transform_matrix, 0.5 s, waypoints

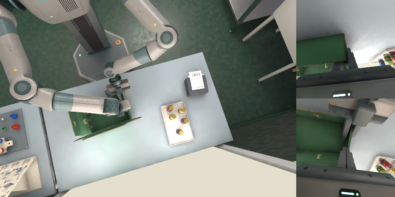R 667 106 94, 1 13 -99, 0 99 13, 1. L 630 114 32, 67 -1 -74, 1 100 0, 14. Base. Camera 798 203 1132, -14 5 -99, 34 94 0
right matrix: -1.000 0.005 0.011 0.667 0.006 0.992 0.128 0.106 -0.010 0.128 -0.992 0.094; gripper: 0.001
left matrix: -0.739 0.011 0.673 0.630 0.010 1.000 -0.005 0.114 -0.673 0.003 -0.739 0.032; gripper: 0.014
base: 0.000 0.000 0.000

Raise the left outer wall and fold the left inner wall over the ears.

right matrix: -1.000 0.012 0.006 0.653 0.012 1.000 0.012 0.018 -0.006 0.012 -1.000 0.139; gripper: 0.005
left matrix: -0.743 0.013 0.669 0.632 0.010 1.000 -0.009 0.113 -0.670 -0.001 -0.743 0.031; gripper: 0.008
